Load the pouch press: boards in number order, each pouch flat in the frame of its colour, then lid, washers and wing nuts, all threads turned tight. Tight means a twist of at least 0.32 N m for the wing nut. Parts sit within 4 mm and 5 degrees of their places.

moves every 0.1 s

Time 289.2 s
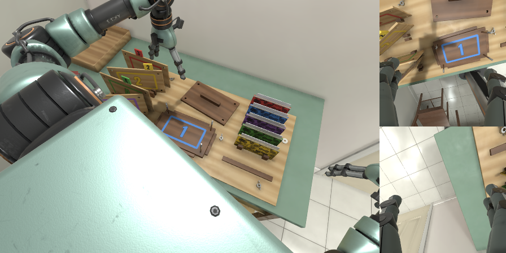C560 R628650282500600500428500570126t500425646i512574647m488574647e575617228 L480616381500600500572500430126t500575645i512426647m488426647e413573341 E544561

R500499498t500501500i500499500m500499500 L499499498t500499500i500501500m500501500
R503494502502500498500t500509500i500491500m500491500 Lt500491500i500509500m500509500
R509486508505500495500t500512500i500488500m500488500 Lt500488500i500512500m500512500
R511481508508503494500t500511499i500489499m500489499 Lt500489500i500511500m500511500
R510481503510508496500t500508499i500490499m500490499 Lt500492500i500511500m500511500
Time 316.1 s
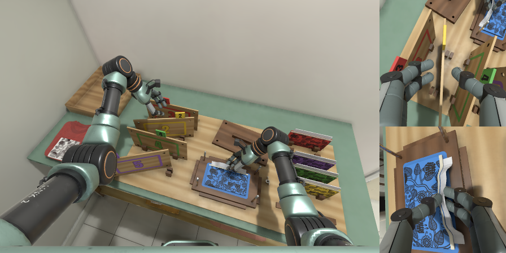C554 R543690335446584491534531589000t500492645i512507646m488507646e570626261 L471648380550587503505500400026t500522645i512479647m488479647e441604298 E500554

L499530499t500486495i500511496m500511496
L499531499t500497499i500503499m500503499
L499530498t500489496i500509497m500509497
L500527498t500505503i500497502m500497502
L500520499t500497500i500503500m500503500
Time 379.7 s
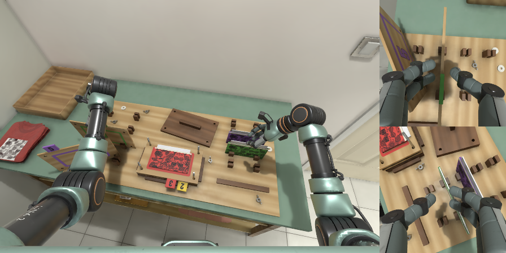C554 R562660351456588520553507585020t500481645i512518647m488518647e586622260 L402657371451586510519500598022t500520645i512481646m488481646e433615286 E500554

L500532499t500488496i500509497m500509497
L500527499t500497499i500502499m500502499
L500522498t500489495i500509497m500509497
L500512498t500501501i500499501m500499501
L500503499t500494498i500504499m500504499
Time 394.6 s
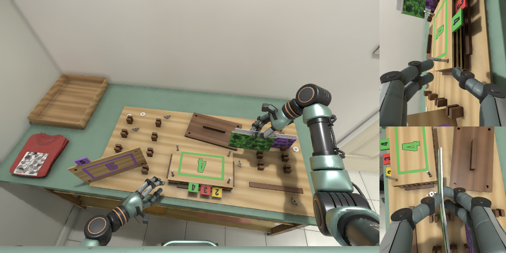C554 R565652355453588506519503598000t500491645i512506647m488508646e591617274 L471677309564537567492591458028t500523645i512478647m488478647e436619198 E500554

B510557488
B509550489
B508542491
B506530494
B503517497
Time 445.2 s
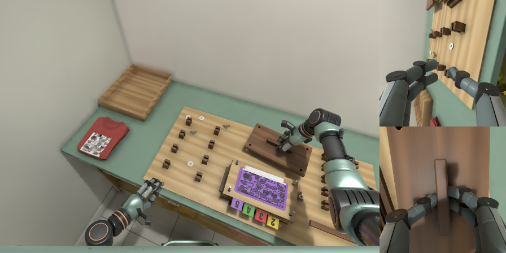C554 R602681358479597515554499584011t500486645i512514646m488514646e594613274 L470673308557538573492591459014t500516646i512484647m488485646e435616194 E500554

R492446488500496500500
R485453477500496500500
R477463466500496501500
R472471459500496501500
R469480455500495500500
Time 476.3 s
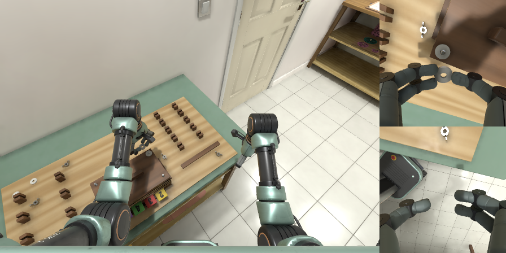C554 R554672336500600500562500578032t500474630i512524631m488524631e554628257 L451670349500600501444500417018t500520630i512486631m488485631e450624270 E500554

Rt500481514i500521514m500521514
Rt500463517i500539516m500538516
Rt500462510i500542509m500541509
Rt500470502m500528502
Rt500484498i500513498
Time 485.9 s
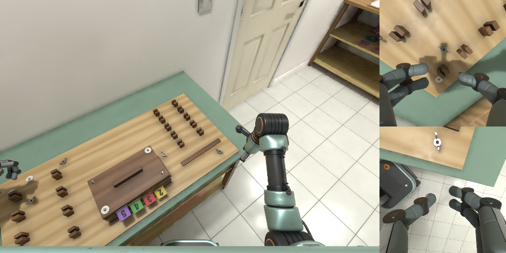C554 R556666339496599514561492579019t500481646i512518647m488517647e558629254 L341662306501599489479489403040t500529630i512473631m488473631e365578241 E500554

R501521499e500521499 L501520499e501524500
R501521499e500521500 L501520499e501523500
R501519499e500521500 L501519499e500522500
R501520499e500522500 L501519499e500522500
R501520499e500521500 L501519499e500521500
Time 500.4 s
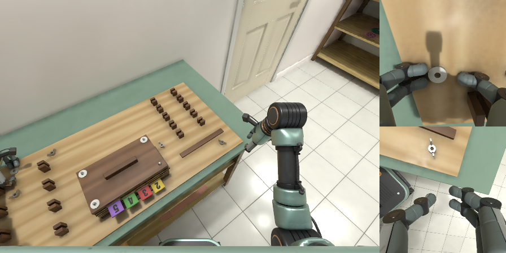C554 R556649342491596525558484580019t500481646i512518647m488517647e562629256 L329675322499600500544500410041t500529630i512472630m488471631e378595262 E500554

hold
Lt500495500i500504500m500504500
Lt500494500i500505500m500505500
Lm500505500
Li500505500m500505500
Li500505500m500505500
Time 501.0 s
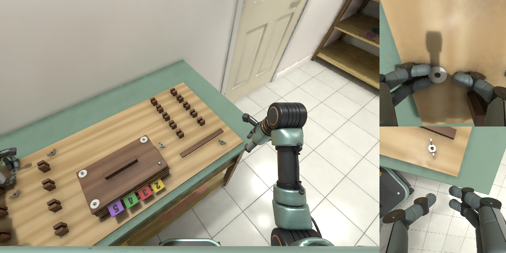C554 R556649342491596525558484580019t500481646i512518647m488517647e562629256 L329675322499600500544500410031t500524630i512477630m488477630e378595262 E500554

Lt500498500i500505500m500505500
Lt500497500i500505500m500505500
Lt500497500i500505500m500505500
Lt500496500i500505500m500505500
Lt500496500i500505500m500505500
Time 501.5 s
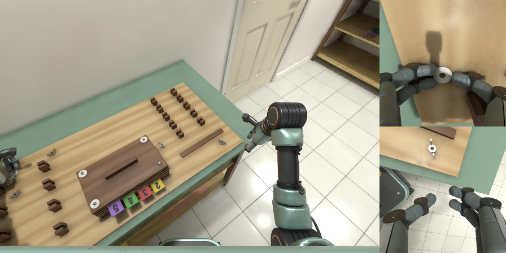C554 R556649342491596525558484580019t500481646i512518647m488517647e562629256 L329675322499600500544500410020t500521630i512484630m488484630e378595262 E500554

Lt500499500i500505500m500505500
Lt500499498i500501499m500501499
Lt500496497i500503498m500503498
Lt500493496i500504497m500504497
hold
Lt500492497i500505497m500506497
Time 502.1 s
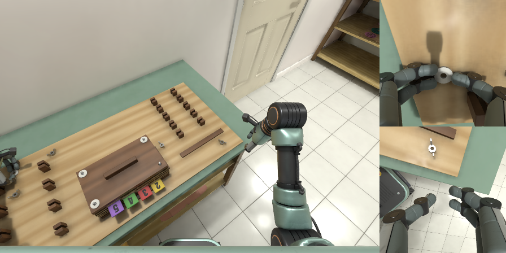C554 R556649342491596525558484580019t500481646i512518647m488517647e562629256 L329675322499600500544500410018t500520629i512485630m488485631e378595262 E500554

hold
hold
R501496493502499501500 L500493499
R502493486506497502500 L500486499
R504490479509496503500 L502475498500501501500
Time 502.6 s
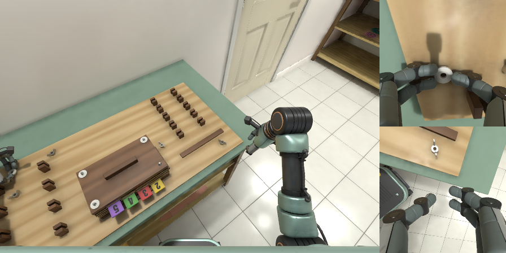C554 R556647338489595530556481580019t500481646i512518647m488517647e565629252 L329672322499600500544500410018t500520630i512485630m488485631e377594260 E500554

R504489476509496503500 L506468498500503502500
R503491479508497502500 L515465496497510505500
R502493485506497502500 L526468496494518508500
R501496492 L534467495492525511500
R501498497501499501500 L539465495491529513500
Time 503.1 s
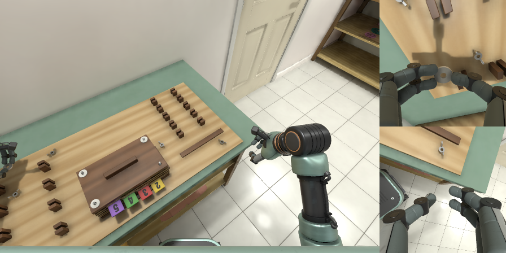C554 R557643331484591539553474581019t500481646i512518647m488517647e575629240 L340655320484599494517496401018t500520630i512485630m488485631e371588249 E500554

L540463494491530513500
L541463493491530513500
L539464492491529512500
R501500499 L536466493492527512500
L529473494494521510500
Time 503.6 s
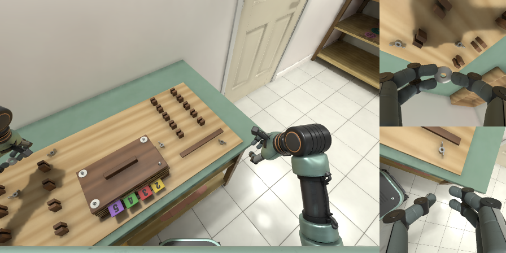C554 R557644331484591539553474581019t500481646i512518647m488517647e575629239 L359637317458591494469480407018t500520630i512485630m488485631e366581243 E500554

L520481496495515507500
L512489497497508503500
hold
L500498498500500500500
L500499499
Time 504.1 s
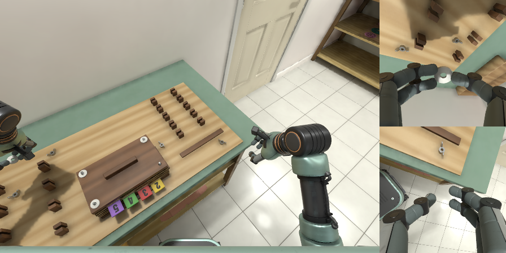C554 R557644331484591539553474581019t500481646i512518647m488517647e575629239 L363633317453588496461475412018t500520630i512485630m488485631e367582243 E500554

hold
hold
hold
B501495500
B504485500
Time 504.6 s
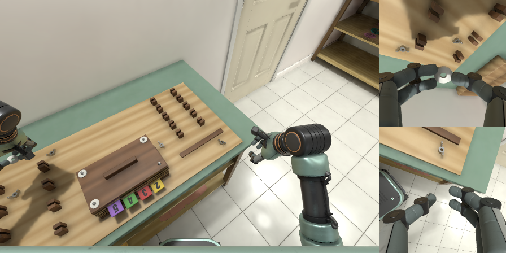C554 R557643331484591539553474581019t500481646i512518647m488517647e575629239 L363634317454589496461475412018t500520630i512485630m488485631e367582243 E500554

B508471501
B511459501
B513449501
B515442501
B516439501
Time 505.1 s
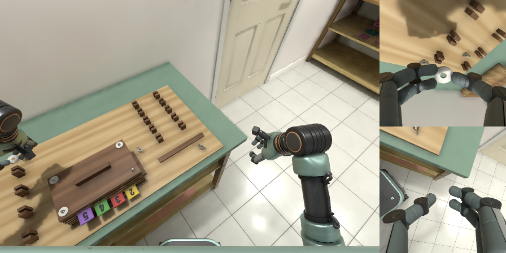C554 R557644331484591539553474581019t500481646i512518647m488517647e572629238 L363633317454588496461475412018t500520630i512485630m488485631e363583242 E500554

B517437501
B516441501
B515444502
B512452501
B509463501
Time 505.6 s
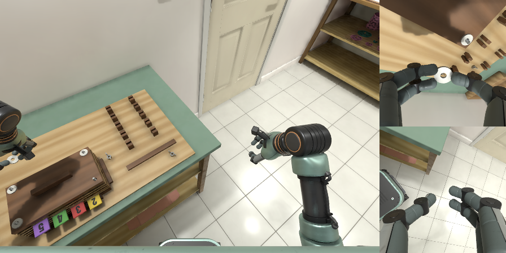C554 R556644331484591539553475581019t500481646i512518647m488517647e571629238 L362633316453588495461475412018t500520630i512485630m488485631e363582242 E500554

B507474500
B504487500
hold
hold
hold
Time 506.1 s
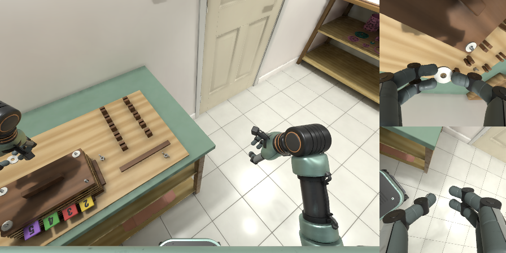C554 R557643331484591539553474581019t500481646i512518647m488517647e576629239 L363633317454589496461475412018t500520630i512485630m488485631e367582243 E500554

hold
hold
Lt500493497i500506497m500507496
hold
hold
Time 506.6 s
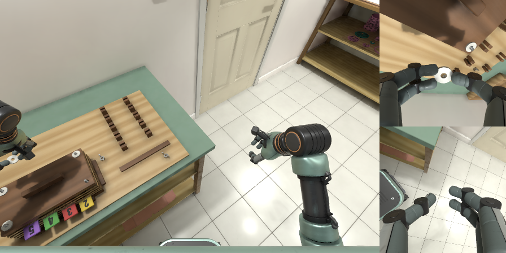C554 R557644331484591539553474581019t500481646i512518647m488517647e575629239 L363633317454588496461475412018t500520630i512486630m488485630e367582243 E500554

L510501496500501497500
L523502494500503494500
L536504492500505490500
L544505491500506488500
L548506490499507486500
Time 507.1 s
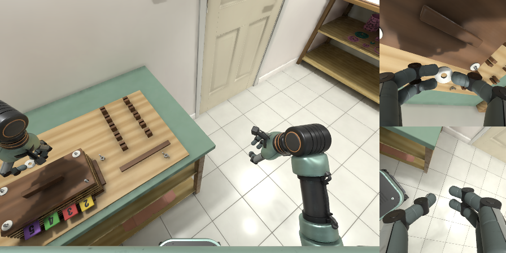C554 R557644331484591539553474581019t500481646i512518647m488517647e575629239 L379636314467594498451481415018t500521630i512486630m488485630e366581242 E500554

L549507490500507486500
L549507490500507486500
L550507489499507485500
L547506490499507486500
L542506491500506488500
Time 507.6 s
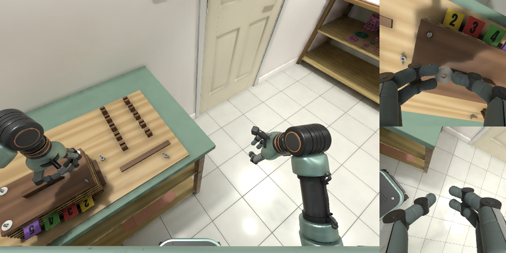C554 R557644331484591539553474581019t500481646i512518647m488517647e575629239 L404640309492600500437495422018t500521630i512486630m488485630e371591240 E500554

L535505493500505490500
L524503495500503493500
L513501497500501496500
hold
hold
hold
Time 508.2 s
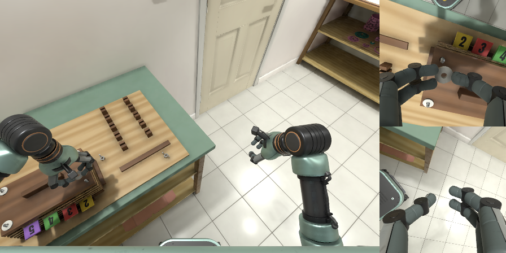C554 R557644331484591539553474581019t500481646i512518647m488517647e575629239 L413641307500600500434500425018t500521630i512486630m488485630e376599239 E500554

hold
hold
L500500499
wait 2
L500499499t500492496i500504499m500506498
hold
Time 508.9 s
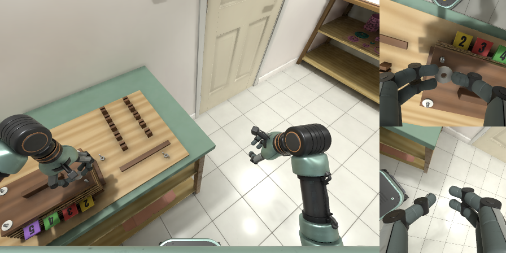C554 R557644331484591539553474581019t500481646i512518647m488517647e575629239 L413642307500600500434500425018t500520630i512486630m488485631e376598238 E500554

L501500499
L504506497
L507512496
L506515496
L504513497
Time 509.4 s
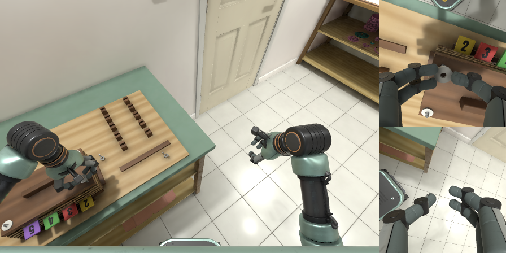C554 R557644331484591539553474581019t500481646i512518647m488517647e575629239 L415647306500600500434500425018t500520630i512486631m488485631e381605236 E500554

L502509498
L501507499
hold
hold
L500499499
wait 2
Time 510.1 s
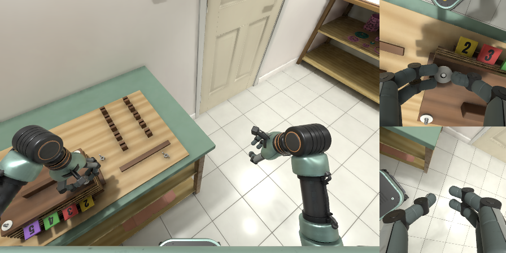C554 R557644331484591539553474581019t500481646i512518647m488517647e575629239 L415650306500600500434500425018t500520630i512486631m488485631e384608235 E500554

L500502499
L500504499
L501505499
L501504499
hold
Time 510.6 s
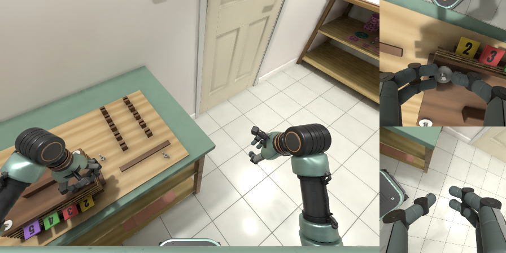C554 R557644331484591539553474581019t500481646i512518647m488517647e575629239 L415652306500600500434500425018t500520630i512486631m488485631e386609234 E500554

L500500499
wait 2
Lt500495497i500504498m500505497
Lt500498499i500501499m500502499
Lt500501500i500499500m500499500
Lt500502500i500497500m500498500
Lt500504500i500496500m500496500
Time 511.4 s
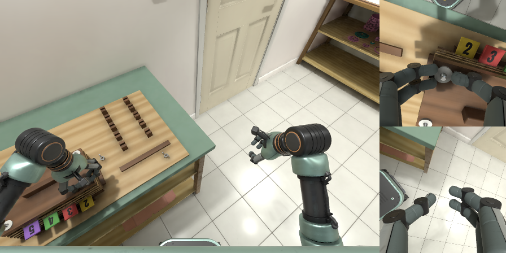C554 R557644331484591539553474581019t500481646i512518647m488517647e575629239 L415652306500600500434500425019t500521630i512485631m488484631e386609234 E500554

Lt500507500i500491500m500492500
Lt500504500
hold
hold
hold
Lt500499500
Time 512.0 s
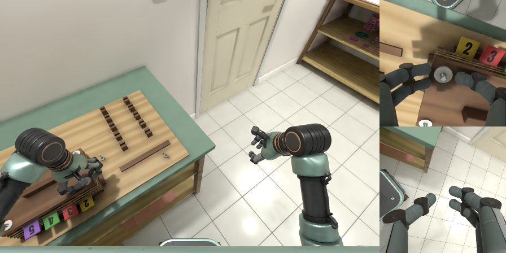C554 R557644331484591539553474581019t500481646i512518647m488517647e575629239 L415652306500600500434500425032t500525630i512476631m488476631e386609234 E500554

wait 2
L501498499
L501497499
L501492499
L500485499
L500478499
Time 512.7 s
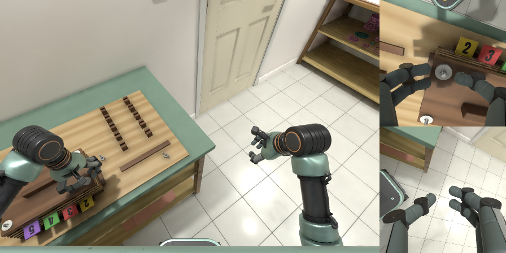C554 R557644331484591539553474581019t500481646i512518647m488517647e575629239 L415649306500600500434500425032t500525630i512476631m488476631e384607235 E500554

L500476499t500499499i500501499m500501499
L500478499t500497499i500503499m500503499
L500483499t500500499i500501500m500501500
L501490499t500497499i500503499m500503499
Lt500501500i500500501m500500501
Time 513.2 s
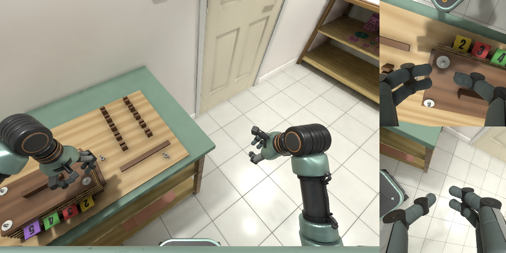C554 R557644331484591539553474581019t500481646i512518647m488517647e575629239 L415640306500600500434500425029t500523629i512478630m488478630e377599239 E500554

Lt500497499i500503499m500503499
Lt500500501i500500501m500499501
Li500499500
Lt500507507i500493506m500493506
Lt500522516i500477515m500478515
Lt500538517i500460517m500460516
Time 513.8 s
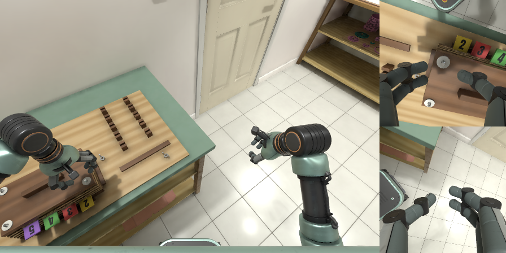C554 R557644331484591539553474581019t500481646i512518647m488517647e575629239 L415640306500600500434500425055t500536641i512464642m488464642e377600239 E500554

Lt500540510i500456509m500456509
Lt500527502
Lt500517497i500486498m500486498
Lt500508498m500496499
hold
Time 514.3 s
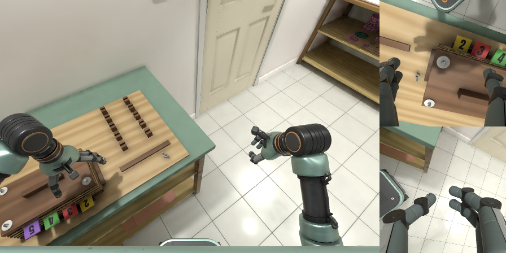C554 R557644331484591539553474581019t500481646i512518647m488517647e575629239 L415640306500600500434500425126t500574646i512427647m488427647e377600239 E500554

L499499500t500496500i500504500m500503500
L491498504500495500500t500488500i500512500m500512500
L481497509500488501500
L469496515500480501500t500491499i500510499m500510499
L462496519500475501500t500493499i500510499m500510499
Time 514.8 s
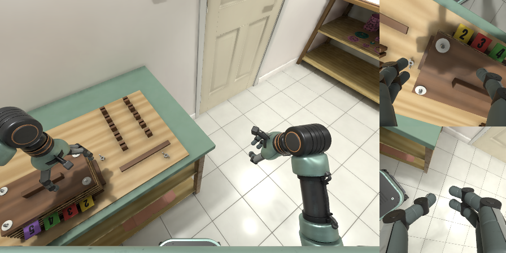C554 R557644331484591539553474581019t500481646i512518647m488517647e575629239 L405639311499600500451499413104t500561646i512441647m488440647e371591241 E500554

L456495521501471501500t500494500i500511500m500511500
L456496521502470501500t500494500i500512500m500512500
L455495521503469501500t500494500i500513500m500512500
L457495521503470501500t500493500i500512500m500512500
L459495520504471502500t500492500i500512500m500512500
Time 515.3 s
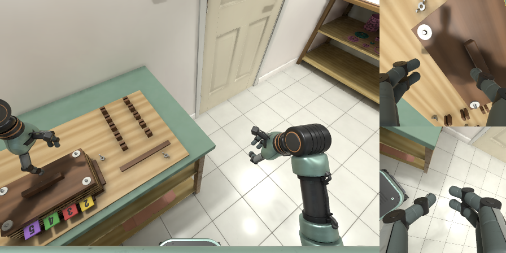C554 R557644331484591539553474581019t500481646i512518647m488517647e575629239 L382637323498600502504502400076t500552646i512459647m488458647e365577244 E500554

L465496517504474501500t500491500i500512500m500512500
L473496512504481501500t500491500i500512500m500512500
L482497508503487501500t500491500i500512500m500512500
L491498503502493501500t500490500i500510500m500511500
Lt500488500i500505500m500505500
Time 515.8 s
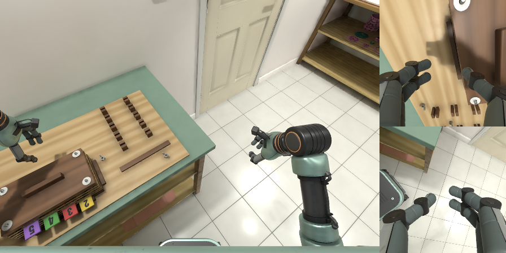C554 R557644331484591539553474581019t500481646i512518647m488517647e575629239 L371636328496600506530507405045t500537646i512475647m488475647e365577246 E500554

L501499499500500501500t500488500i500504500m500504500
Lt500488500
Lt500496499i500505499m500505499
Lt500497500i500501500m500501500
Lt500495499i500503499m500503499 B500501500
